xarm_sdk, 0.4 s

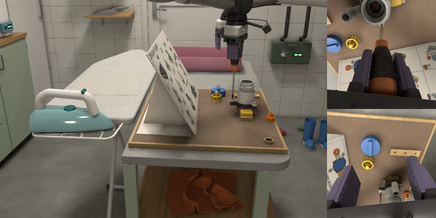R 560 -260 218, 0 0 -100, -52 -85 0, 70. L 390 -98 235, -1 0 -100, -34 94 1, 29. Base. Camera -378 854 523, 72 -59 -38, -64 -77 -1
right.set_servo_cartesian([559.9, -259.6, 217.7, -179.9, -0.1, -31.6])
right.set_gripper_position(632)
left.set_servo_cartesian([389.9, -98.0, 235.2, 179.7, -0.3, -160.3])
left.set_gripper_position(261)
base.move(0.0, 0.0, 0.0)

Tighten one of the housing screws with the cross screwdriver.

right.set_servo_cartesian([560.1, -259.4, 217.4, -179.9, -0.1, -31.6])
left.set_servo_cartesian([389.1, -97.9, 235.0, 179.6, 0.2, -107.5])
left.set_gripper_position(1)
